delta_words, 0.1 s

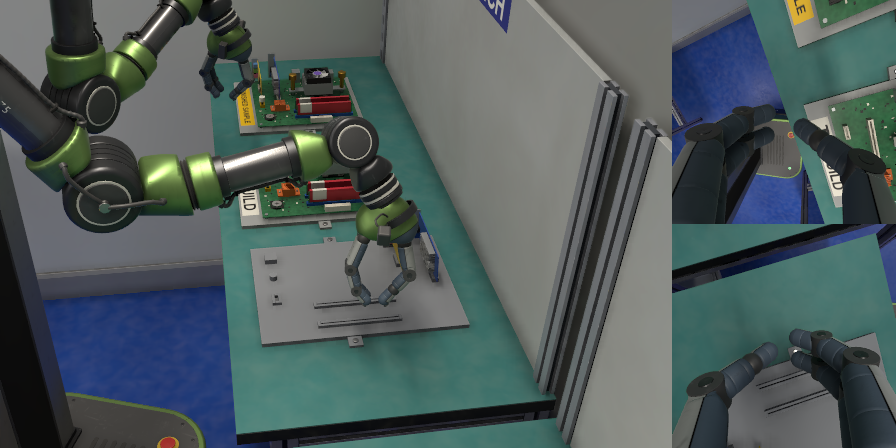R 76 801 942, -11 94 -33, -99 -10 6, 11, tips 0 -14 145, 12 13 146, -12 13 146. L -213 773 1551, -14 98 14, 95 17 -26, 17, tips 0 18 145, 12 -16 147, -12 -16 146. Base. Camera 920, 1 58 81, 100 -2 0

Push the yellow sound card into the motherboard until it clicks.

R right 2 away 5 tipaway 0 open 1t500500500i500500500m500500500 L right 2 down 3 away 5 tipaway 0 open 1t500500500i500500500m500500500 B508548540
